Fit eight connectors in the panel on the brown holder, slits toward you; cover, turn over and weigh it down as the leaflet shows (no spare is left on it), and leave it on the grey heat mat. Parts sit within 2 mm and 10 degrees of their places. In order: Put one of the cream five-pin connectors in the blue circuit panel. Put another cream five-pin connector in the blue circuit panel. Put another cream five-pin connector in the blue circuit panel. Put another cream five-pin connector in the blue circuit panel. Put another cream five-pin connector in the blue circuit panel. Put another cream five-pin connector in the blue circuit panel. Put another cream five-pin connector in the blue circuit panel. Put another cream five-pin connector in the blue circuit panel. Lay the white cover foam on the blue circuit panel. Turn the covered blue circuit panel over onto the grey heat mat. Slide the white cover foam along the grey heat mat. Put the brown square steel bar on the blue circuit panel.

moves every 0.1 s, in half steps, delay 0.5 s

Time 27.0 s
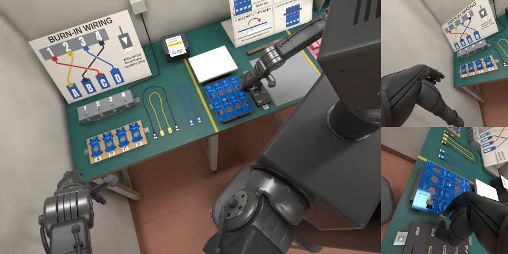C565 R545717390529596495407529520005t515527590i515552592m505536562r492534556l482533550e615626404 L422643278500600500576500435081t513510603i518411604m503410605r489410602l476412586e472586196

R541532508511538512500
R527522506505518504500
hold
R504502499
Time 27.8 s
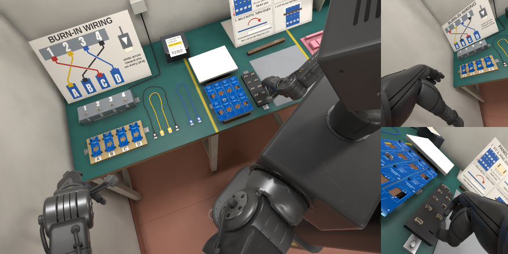C565 R560724392498600503466497594005t515527590i515552592m505536562r492534556l482533550e620633399 L422643278500600500576500435081t513510603i518411604m503410605r489410602l476412586e471586196

R488530519
R493530510
R499520504
hold
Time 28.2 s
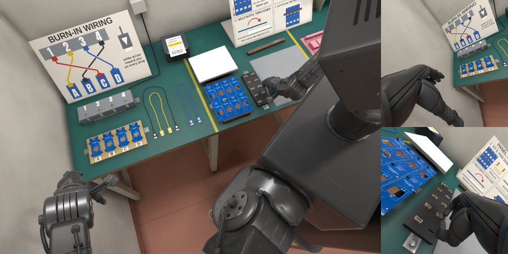C565 R561724392499600503467497594005t515527590i515552592m505536562r492534556l482533550e620634398 L422643278500600500576500435081t513510603i518411604m503410605r489410602l476412586e471586196

hold
Rt500502500i500497500
Rt500504500i501495500
hold
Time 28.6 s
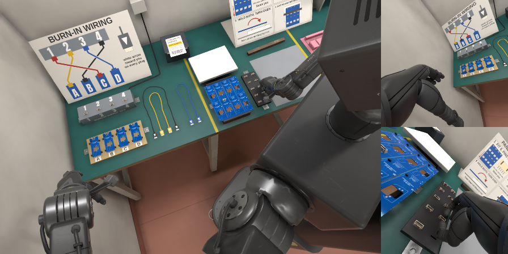C565 R559729395499600503466497594005t515527590i515552592m505536562r492534556l482533550e618636398 L422643278500600500576500435081t513510603i518411604m503410605r489410602l476412586e471586196

Ri501496500
Rt500503500i500496500
Rt500499500i500499500
Rt500501498i500498498m500500498r500500498l500500499
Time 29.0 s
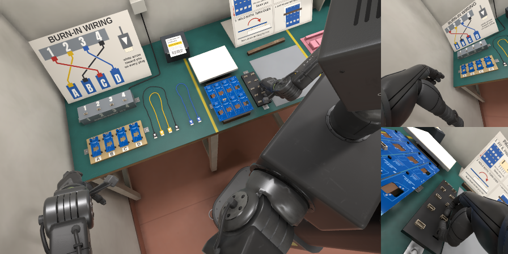C565 R559730395499600503466497594004t515528590i515551591m505536562r492534556l482533550e617637398 L422643278500600500576500435081t513510603i518411604m503410605r489410602l476412586e471586196

Rt500502498i500497498m500500497l500500498
Rt500504498i500496498r500500497
R502500499m500500497l501500498e512508489
Rt501503500i501496499m500500497r500500498l501500498e523516478
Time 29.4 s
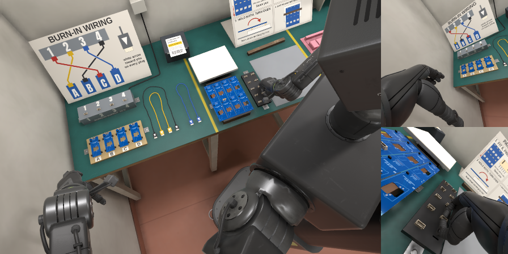C565 R559730395499600503466497594000t515531590i516547592m505536562r492534556l482533550e617637398 L422643278500600500576500435081t513510603i518411604m503410605r489410602l476412586e471586196

Rr500500498e534522468
Rm500500497r500500498l500500498e538524463
Rt500502499r500500498e538528457
Re539530453
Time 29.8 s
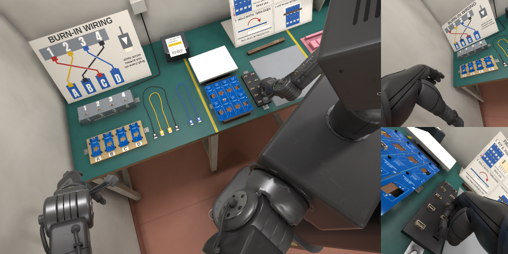C565 R558730395499600503466497594000t515531589i516547591m506536560r492534554l482533548e617637398 L422643278500600500576500435081t513510603i518411604m503410605r489410602l476412586e472586196

Re539532447
Rm500501499r499501499l500501499e538536440
R501500498502500501500e537540432
Re538544421
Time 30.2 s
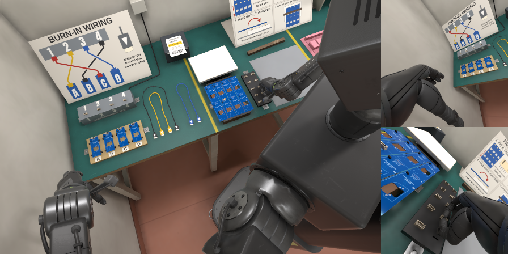C565 R559730395499600503466497594000t515532590i516547591m506536557r492533551l483533546e622640394 L422643278500600500576500435081t513510603i518411604m503410605r489410602l476412586e472586196

Re535548410
Re530552396
Re523556386
Re514558375
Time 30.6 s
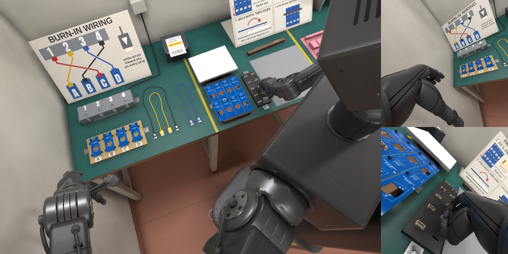C565 R558730395499600502466497594000t515532590i516546591m506537555r492534550l483533545e629645386 L422643278500600500576500435081t513510603i518411604m503410605r489410602l476412586e471586196

Re499558368
R504502499e486558364
Re471556364
R504496499502500499500e467544386
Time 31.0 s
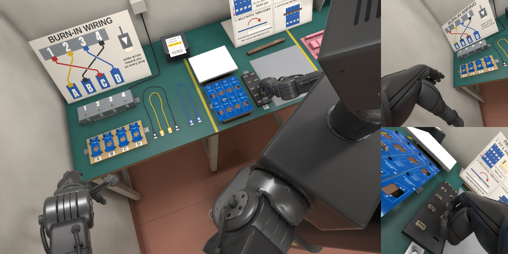C565 R558730395499600503466497594000t515532590i516546591m506537554r492534549l482534545e635652371 L422643278500600500576500435081t513510603i518411604m503410605r489410602l476412586e471586196

R504484499e479524429
R492468500e486512471
R468452501503502497500i500496497r500501499l500501499e478516498
R434452504504502495500t500503499i500495498
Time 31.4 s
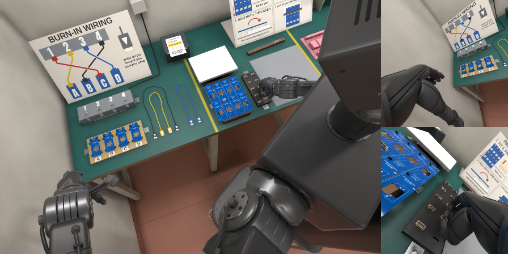C565 R558730395498600503466497594000t515532590i516546592m506537554r492534549l482534545e635662350 L422643278500600500576500435081t513510603i518411604m503410605r489410602l476412586e471586196

R401468504506502493500r500501499
R378486504507502492500t501504499i501496498
R367494505507502492500
R363496504507504490500e355554505
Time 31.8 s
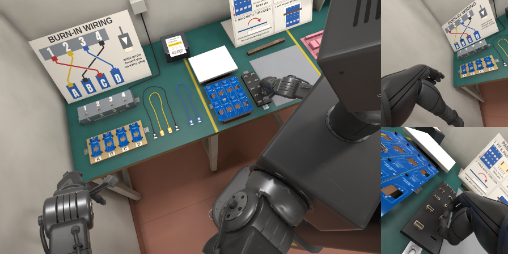C565 R558728395499600503466497594000t515531590i516546592m506537554r492534549l482534545e632667336 L422643278500600500576500435081t513510603i518411604m503410605r489410602l476412586e471586196

R363496504509504492500
R364496502509502492500
R366496502509502492500
R379500506507502492500
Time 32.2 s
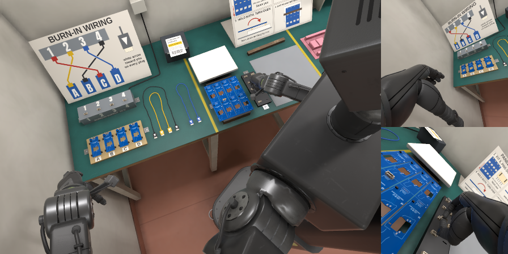C565 R544722396503600506467495594000t514531590i516545592m506537554r492535548l482535544e619675338 L422643278500600500576500435081t513510603i518411604m503410605r489410602l476412586e471586196

R405512512506502493500
R436520521
R461520534
R481512538
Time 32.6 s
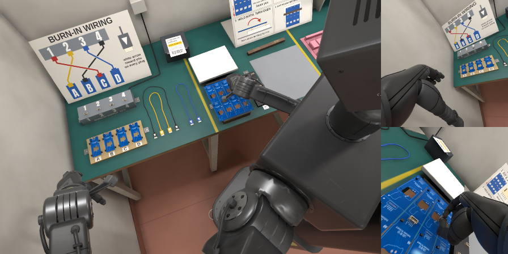C565 R520721397509599511469493595000t515531590i516546592m506537554r492535548l482535544e594683340 L421643278500600500576500435081t513510603i518411604m503410605r489410602l476412586e471586196

hold
R500500513
hold
hold
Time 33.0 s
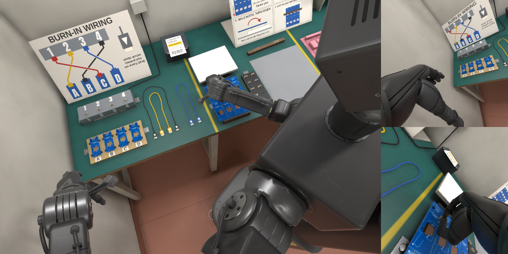C565 R502723399515598514470491595000t515531590i516546592m506537554r492535548l482535544e574683344 L421643278500600500576500435081t513510603i518411604m503410605r489410602l476412586e472586196

hold
hold
R501502502
R501506504
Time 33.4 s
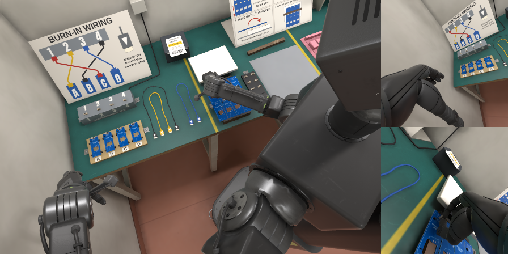C565 R499725404514598514470491595000t515531590i516546592m506537554r492535548l482535544e571682347 L422643278500600500576500435081t513510603i518411604m503410605r489410602l476412586e472586196

hold
R501504502
R501502502
hold
R499500504
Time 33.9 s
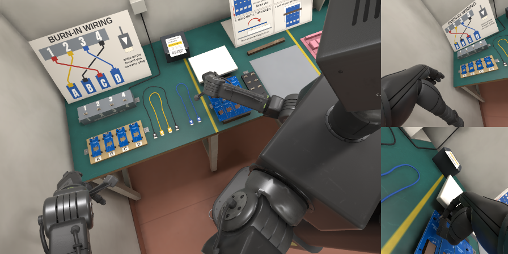C565 R499725404514598514470490595000t515531590i516546592m506537554r492535548l482535544e571682347 L422643278500600500576500435081t513510603i518411604m503410605r489410602l476412586e472586196

hold
R500500500
R501500498
R501500496
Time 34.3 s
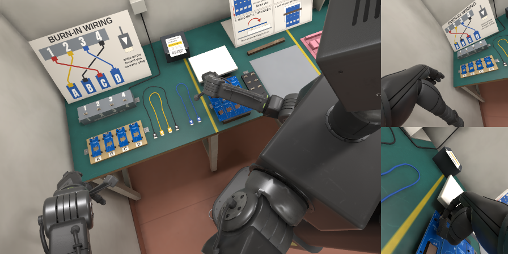C565 R499725405514598514470490595000t515531590i516546592m506537554r492535548l482535544e570682347 L422643278500600500576500435081t513510603i518411604m503410605r489410602l476412586e472586196

R501500498
hold
R502502501
R502502501
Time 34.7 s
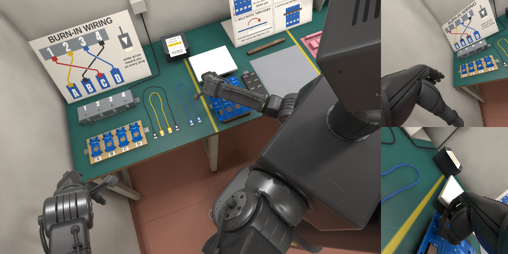C565 R498726405514598514470490595000t515531590i516546592m506537554r492535548l482535544e570682347 L421643278500600500576500435081t513510603i518411604m503410605r489410602l476412586e472586196

hold
hold
Rt500503499i500497498
Rt500501500i500499500
Rt500499500i500501500
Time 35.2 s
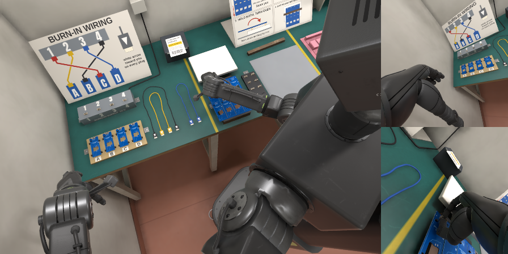C565 R498726405514598514470490595000t515531590i516546592m506537554r492535548l482535544e570682347 L422643278500600500576500435081t513510603i518411604m503410605r489410602l476412586e472586196

Rt500498500
Rt500498500i500502500
Rt500497500i500503500
Rt501496500i500504500
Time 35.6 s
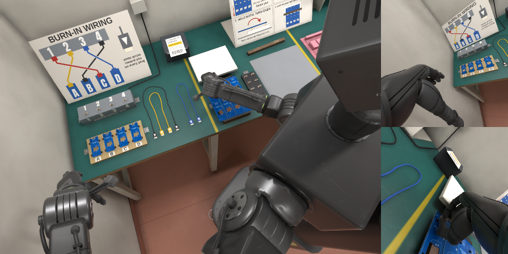C565 R498726405514598514470490595000t515531590i516546592m506537554r492535548l482535544e570682347 L422643278500600500576500435081t513510603i518411604m503410605r489410602l476412586e472586196

hold
hold
Rt500498500
R502498499
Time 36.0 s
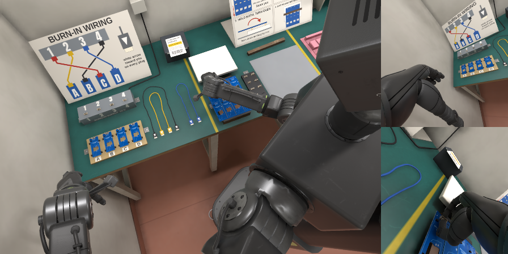C565 R498726405514598514470490595000t515529590i516547592m506537554r492535548l482535544e570682347 L422643278500600500576500435081t513510603i518411604m503410605r489410602l476412586e472586196

R503486497
R510472493t500500501
R539466488497500503500t499502500i499501500m500499504r500499503l500500502
R574470488496498505500m500500505r500499504l500500503e574512488
R605482489494498507500m500500505r500499503l500499502e606510487
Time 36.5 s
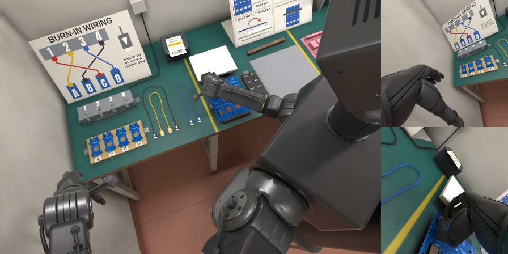C565 R498726405514598514470490595006t515526590i516551592m506537554r492535548l482535544e570682347 L422643278500600500576500435081t513510603i518411604m503410605r489410602l476412586e472586196

R623492492493498508500t500501500m500500504r500500502l500499502
R631498495493498508500r500500502l501498503
R633502495493498510500
R633502495491496510500m500500501r500500502
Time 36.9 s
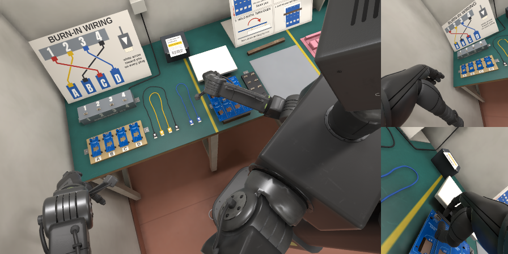C565 R501722403513598514470491595006t515526590i515551592m506537556r492534550l482535545e572682346 L421643278500600500576500435081t513510603i518411604m503410605r489410602l476412586e472586196

R633502495491496510500r500500502l500500501
R632502497491496508500
R628504498493498508500e623442484
R610514501
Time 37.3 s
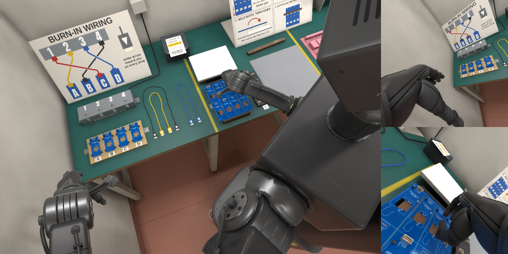C565 R521720402508599510469493595005t514527590i515552592m506537561r492534553l482533548e591683343 L422643278500600500576500435081t513510603i518411604m503410605r489410602l476412586e472586196

R586524506497500503500
R552522507498500501500
hold
R508504502
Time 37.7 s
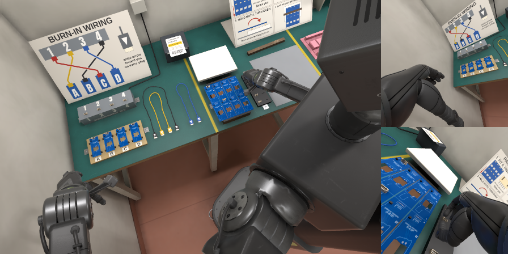C565 R544721400501600505467496594005t514527590i515552592m506537562r492534555l482533550e614677339 L422643278500600500576500435081t513510603i518411604m503410605r489410602l476412586e471586196

hold
hold
R493512510
R488522519
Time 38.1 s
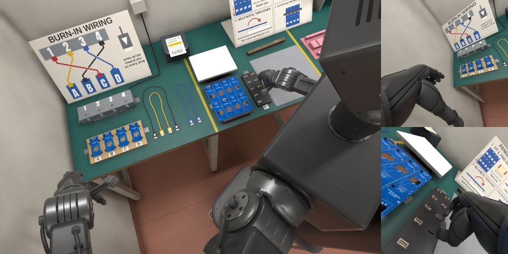C565 R557724401499600503466497594005t514527590i515552592m506537562r492534555l482533550e628670337 L422643278500600500576500435081t513510603i518411604m503410605r489410602l476412586e471586196

R488532519
R492530512
R497522503
hold
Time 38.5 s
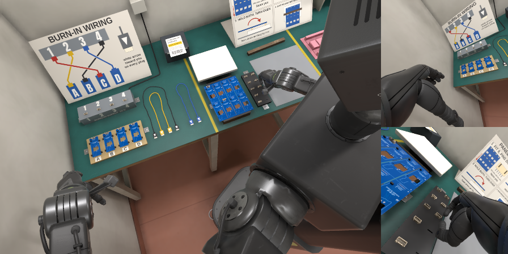C565 R558724401499600503466497594005t514527590i515552592m506537562r492534555l482533550e629669337 L422643278500600500576500435081t513510603i518411604m503410605r489410602l476412586e471586196

hold
Rt500502500i500497500
Rt500504500i500495500
hold
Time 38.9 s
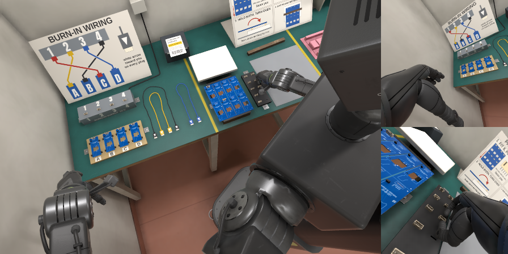C565 R556729404499600503467497594005t514527590i515552592m506537562r492534555l482533550e626671339 L422643278500600500576500435081t513510603i518411604m503410605r489410602l476412586e471586196

Rt500503500i500496500
Rt500503500i500496500
Rt500499500i500499500
Rt501501499i501498499m500500499r500500499l500500499
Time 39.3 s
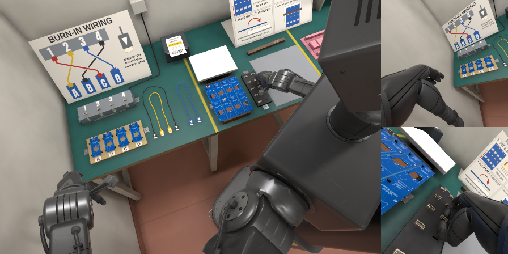C565 R555730404499600503466497594003t514528590i515550591m506537562r492534555l482533550e625672339 L422643278500600500576500435081t513510603i518411604m503410605r489410602l476412586e471586196

Rt501502498i501497498m500500497r500500497l501500498
R502500501t501504498i501496498
R502488501m500500497l501500498
R498474499t500503499m500500497r500500498l500500498
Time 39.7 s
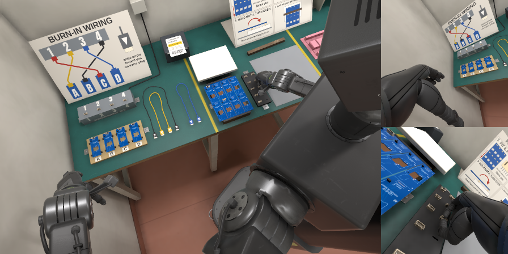C565 R555730404499600503467497594000t514531590i515547592m506537562r492534555l482533550e625672339 L422643278500600500576500435081t513510603i518411604m503410605r489410602l476412586e471586196

R478458498501500502500r500500498l500500498
R449450496500502506500m500500497r500500498
R414460494499502510500r500500498l500501498
R388478492498504514500
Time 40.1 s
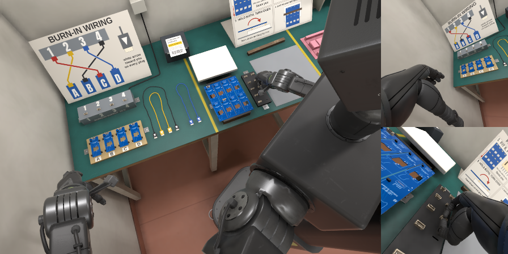C565 R555730404499600503467497594000t515531589i516546591m506537559r492534553l483533548e625672339 L422643278500600500576500435081t513510603i518411604m503410605r489410602l476412586e471586196

R374492490500504515500e402544507
R368496488499504516500e396540505
R368496488499504516500m500501499r500501499l500501499e401530519
R372498489497504516500e407520531
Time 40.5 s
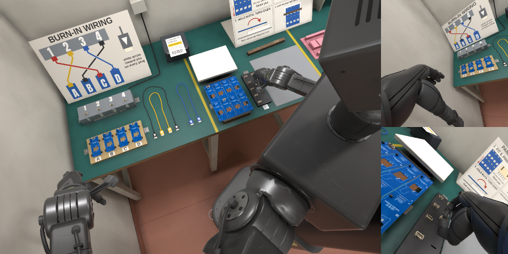C565 R550723403497600503467496594000t515531590i516546591m506537556r492534550l482533546e624672339 L422643278500600500576500435081t513510603i518411604m503410605r489410602l476412586e471586196

R395508496499504512500e426512539
R423520507499502510500e442506533
R451522525
R472514538
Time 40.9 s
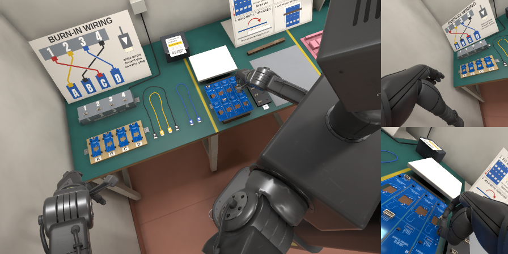C565 R528721402489599503470494595000t515531590i516546591m506537555r492534549l482534544e609680341 L422643278500600500576500435081t513510603i518411604m503410605r489410602l476412586e471586196

R488506534
hold
hold
hold
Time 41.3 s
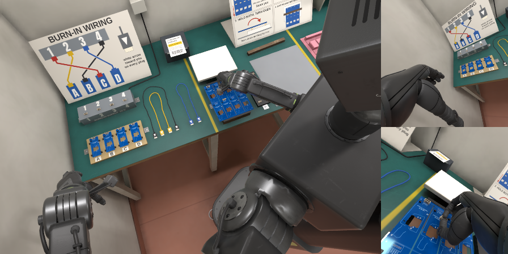C565 R510723402482598502472493596000t515531590i516546591m506538554r492535548l482534544e594683346 L421643278500600500576500435081t513510603i518411604m503410605r489410602l476412586e471586196

hold
R501502502
R501506504
R500506506
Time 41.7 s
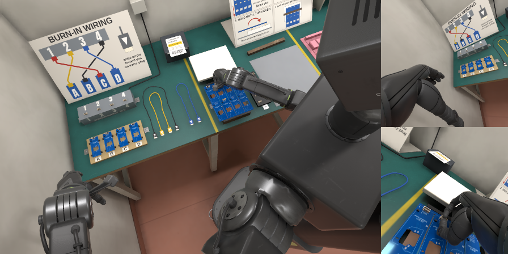C565 R507725407481598502472492596000t515531590i516546591m506538554r492535548l482535544e590682350 L422643278500600500576500435081t513510603i518411604m503410605r489410602l476412586e472586196

hold
R503502503
R503502503
hold
hold
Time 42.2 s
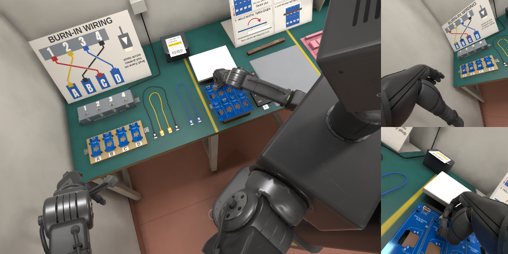C565 R507725407481598502472492596000t515531590i516546591m506538554r492535548l482535544e590682350 L422643278500600500576500435081t513510603i518411604m503410605r489410602l476412586e472586196

R504500501
R506500500
hold
hold
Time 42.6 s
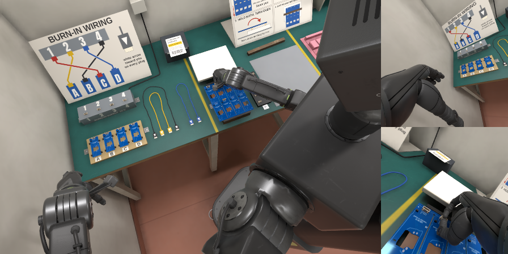C565 R507726408481598502472492596000t515531590i516546591m506538554r492535548l482535544e590682351 L422643278500600500576500435081t513510603i518411604m503410605r489410602l476412586e472586196

R504500501
R504502501
hold
hold
hold
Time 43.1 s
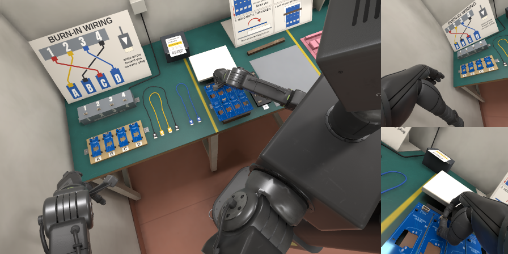C565 R507726408481598502472492596000t515531590i516546591m506538554r492535548l482535544e590682351 L422643278500600500576500435081t513510603i518411604m503410605r489410602l476412586e472586196

Rt501502499i500498499
Rt500499500i500499500
Ri500501500
Rt500498500i500502500
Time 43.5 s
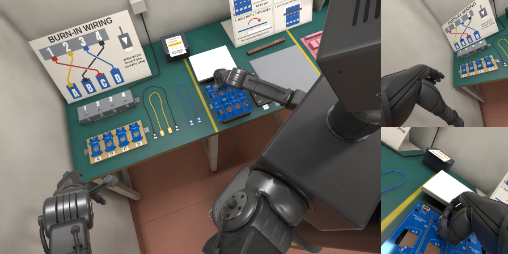C565 R507726408481598502472492596000t515531590i516546591m506538554r492535548l482535544e590682351 L422643278500600500576500435081t513510603i518411604m503410605r489410602l476412586e472586196

Rt500498500i500503500
Rt500497500i500503500
hold
Rt500498500
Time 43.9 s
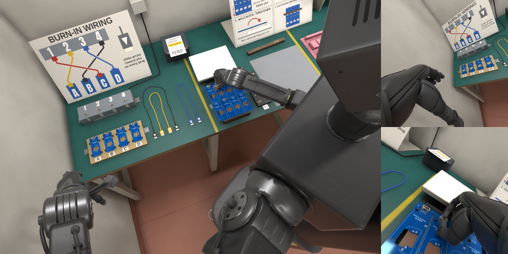C565 R507726408481598502472492596000t515531590i516546591m506538554r492535548l482535544e590682351 L422643278500600500576500435081t513510603i518411604m503410605r489410602l476412586e472586196

R502492499t500498500
R504478495
R521468492501500498500t500500501i500501500m500499502r500500502l500500501
R552466492502498494500i499501500m500500505r500499504l501498502
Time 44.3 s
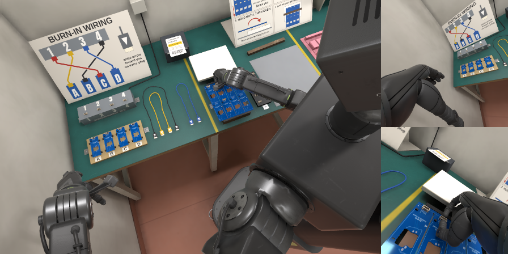C565 R507726408481598502472492596003t515528589i516550591m506538554r492535548l482535544e590682351 L422643278500600500576500435081t513510603i518411604m503410605r489410602l476412586e472586196

R585476496501496490500i499501500m500499506r500499503l500499504
R608488500501496488500m500500505
R620496504500496485500m500500504r500500502l500500502e601472505
R625500507500496485500l500500501
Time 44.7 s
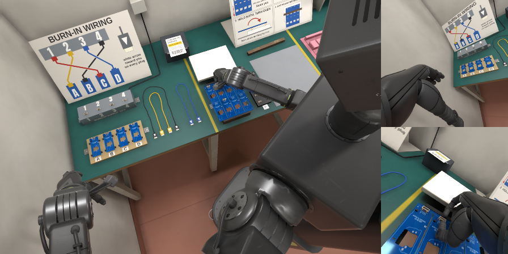C565 R508724408481598503472492596005t515526589i516550591m506538554r492535548l482535544e591682350 L422643278500600500576500435081t513510603i518411604m503410605r489410602l476412586e472586196

R625502507500496485500l500500501
R625502507501496484500r500500502l500500501
R614508508502496486500l500500501
R595520511501496490500l501500502
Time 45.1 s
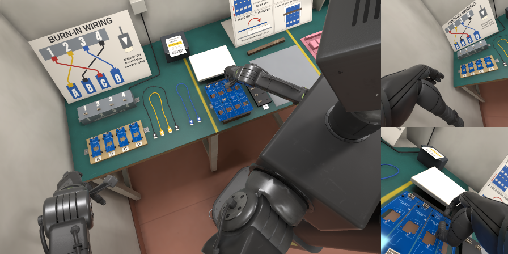C565 R522721407487599503470493595005t515527590i515551591m506537560r492534552l482533547e601681350 L422643278500600500576500435081t513510603i518411604m503410605r489410602l476412586e472586196

R566526511
R536518506
hold
R504502501
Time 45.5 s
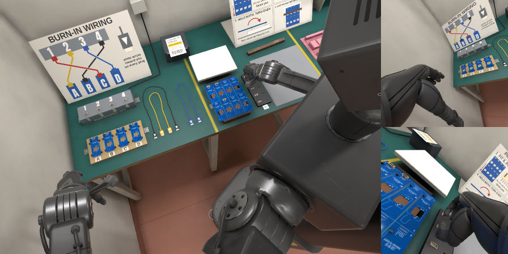C565 R544721408496600503467496594005t515527590i515551591m506537562r492534554l482533549e619674350 L422643278500600500576500435081t513510603i518411604m503410605r489410602l476412586e471586196

hold
hold
R495510509
R488522519
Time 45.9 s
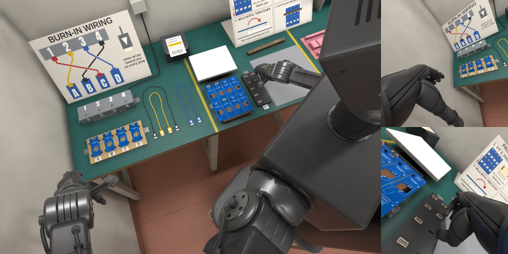C565 R554724409498600503466496594005t515527590i515551591m506537562r492534555l483533550e628669349 L422643278500600500576500435081t513510603i518411604m503410605r489410602l476412586e471586196

R488530519
R492530512t500503500i500498500
R499520504t500505500i500496500
R502510501i501496500
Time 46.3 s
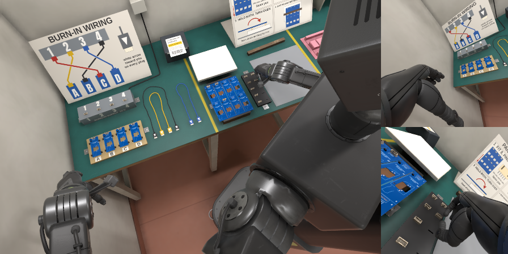C565 R554724409499600503466496594005t515527590i515551591m506537562r492534555l483533550e628669349 L422643278500600500576500435081t513510603i518411604m503410605r489410602l476412586e471586196

Rt500503500i501495500
Rt500502500i501496500
Rt500499499i500499499
Rt500502498i500498498m500500498r500500498l500500498
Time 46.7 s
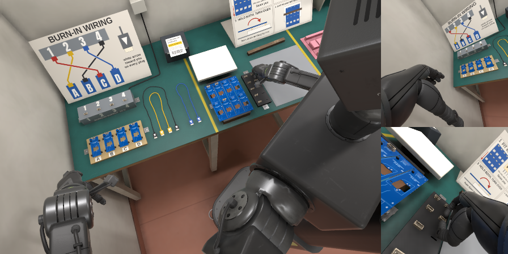C565 R552729412499600503466497594003t515528590i515551591m506537562r492534555l483533550e625670350 L422643278500600500576500435081t513510603i518411604m503410605r489410602l476412586e471586196

Rm500500497
Rt500504499i500497499r500500497l500500498
R502488499m500500497l500500498
R501474498501498498500r500500498l500500498e511490514
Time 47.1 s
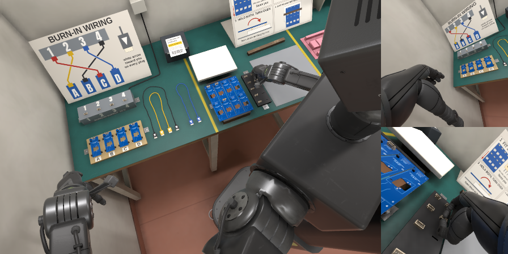C565 R552730412499600503466496594000t515531591i516547592m506537562r492534555l483533550e624671350 L422643278500600500576500435081t513510603i518411604m503410605r489410602l476412586e471586196

R495454496497484495500i501496499m500500497r500500498l500500498
R488442492494462492500i501496498r500500498l500500498
R475448484487430486500
R467460478482404482500m500500498r499501499l500501498
